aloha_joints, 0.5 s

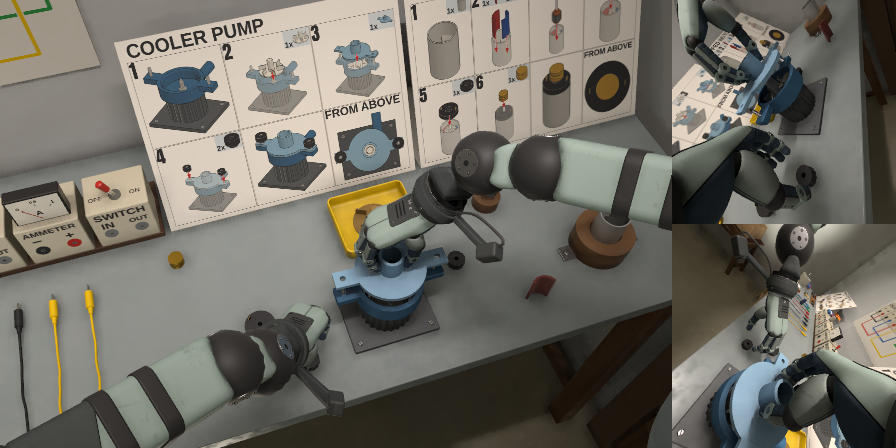R joints 132 9 49 88 12 -37 -69, 495 57 141, 1 -3 -100, 10 100 -2, 27, tips 14 17 105, 17 57 105, 3 57 106, -10 51 102. L joints 140 52 38 134 36 11 -49, 430 175 52, 0 0 -100, -86 52 -1, 43, tips 12 -12 105, 17 -67 105, 4 -67 105, -11 -67 102. Torso joints 630. Base. Camera 83 206 863, 55 -10 -83, -19 -98 0
[2.447, 0.913, 0.663, 2.342, 0.633, 0.189, -0.849, 0.53, 0.012, -0.012, 0.105, 0.017, -0.067, 0.105, 0.004, -0.067, 0.105, -0.011, -0.067, 0.102, 2.295, 0.158, 0.858, 1.528, 0.217, -0.648, -1.205, 0.33, 0.014, 0.017, 0.105, 0.017, 0.057, 0.105, 0.003, 0.057, 0.106, -0.010, 0.051, 0.102, 0.630, 0.000, 0.000, 0.000]

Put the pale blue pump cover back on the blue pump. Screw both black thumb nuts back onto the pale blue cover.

[2.447, 0.913, 0.663, 2.342, 0.634, 0.190, -0.849, 0.54, 0.013, -0.012, 0.105, 0.017, -0.067, 0.105, 0.004, -0.067, 0.105, -0.010, -0.067, 0.102, 2.294, 0.162, 0.848, 1.540, 0.200, -0.644, -1.239, 0.14, 0.014, 0.033, 0.101, 0.016, 0.049, 0.103, 0.004, 0.050, 0.103, -0.010, 0.051, 0.102, 0.630, 0.000, 0.000, 0.000]
